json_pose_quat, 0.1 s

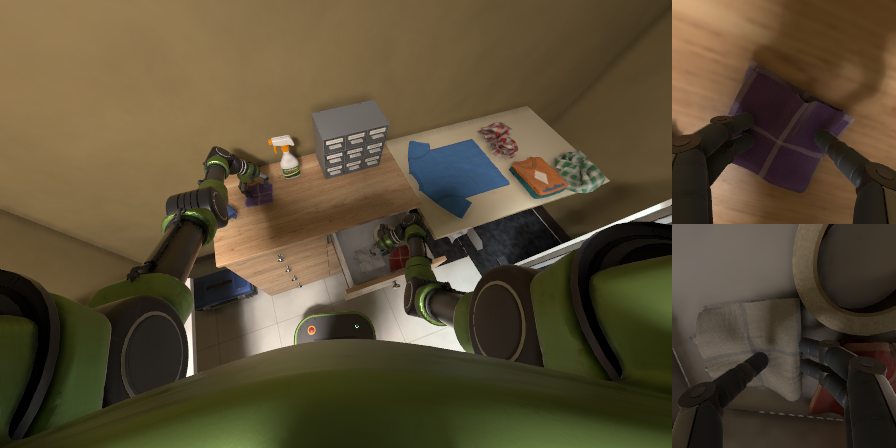R 435 -231 34, -4 17 -98, 24 -95 -18, 30, tips 0 -24 145, 12 23 147, -12 23 147. L 722 302 186, 0 0 -100, 47 -88 0, 60, tips 0 39 146, 12 -38 146, -12 -38 146. Base. Camera 98 -5 1015, 45 -4 -89, -8 -100 0
{"right": {"position": [0.435, -0.231, 0.034], "rotation": [0.087, -0.989, -0.122, 0.011], "gripper": 0.030, "thumb": [0.000, -0.024, 0.145], "index": [0.012, 0.023, 0.147], "middle": [-0.012, 0.023, 0.147]}, "left": {"position": [0.722, 0.302, 0.186], "rotation": [0.002, 0.970, 0.242, -0.002], "gripper": 0.060, "thumb": [0.000, 0.039, 0.146], "index": [0.012, -0.038, 0.146], "middle": [-0.012, -0.038, 0.146]}, "base": [0.000, 0.000, 0.000]}

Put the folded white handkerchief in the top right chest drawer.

{"right": {"position": [0.436, -0.236, 0.036], "rotation": [0.065, -0.990, -0.123, 0.009], "thumb": [0.000, -0.025, 0.145], "middle": [-0.012, 0.023, 0.146]}, "left": {"thumb": [0.000, 0.039, 0.145]}}
